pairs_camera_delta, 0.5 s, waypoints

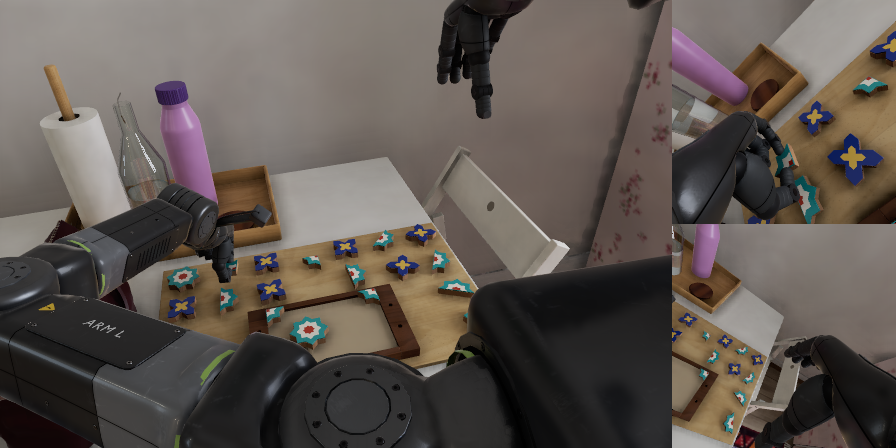R 151 -159 584, 6 82 57, -15 -56 82, 96, tips 15 -12 123, 21 106 124, 4 106 125, -13 107 122, -28 104 102. L -193 85 891, 5 82 57, 8 57 -82, 8, tips 18 -30 106, 18 -63 108, 6 -44 63, -10 -41 57, -22 -41 52. Base. Camera 621, -6 -82 -57

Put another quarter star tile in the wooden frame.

R: position x=+0 y=+0 z=+0 | L: position x=+31 y=+30 z=-46 rotation rx=+1.3 ry=+18.2 rz=+12.6 grip=-8 thumb thumb_x=+0 thumb_y=-5 thumb_z=-2 index index_x=+1 index_y=+6 index_z=-3 middle middle_x=+0 middle_y=-1 middle_z=-1 ring ring_x=+0 ring_y=-1 ring_z=-1 little little_x=+0 little_y=+0 little_z=+0
